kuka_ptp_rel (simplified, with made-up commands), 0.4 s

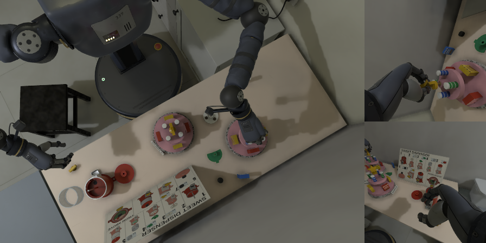R joints 70 119 -94 128 127 -27 -12, 330 -379 202, 3 52 -85, 100 0 4, 30, tips 15 24 124, 24 69 125, 7 69 125, -10 40 66, -21 39 59. L joints 58 40 -61 102 20 -79 18, 639 240 192, 27 53 -81, -92 39 -5, 4, tips 16 -39 122, 23 -59 125, 5 -58 124, -10 -43 56, -22 -42 51. Torso joints 634. Camera 571 -38 1201, -11 7 -99, 53 85 0

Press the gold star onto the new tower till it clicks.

R: PTP_REL {A1 -0.04, A2 -0.02, A3 0.04, A4 0.01, A5 -0.04, A6 0.02, A7 0.06}
L: PTP_REL {A1 0.10, A2 0.13, A3 0.16, A4 -0.55, A5 1.53, A6 1.11, A7 -1.26}
L: GRIP(0.0)
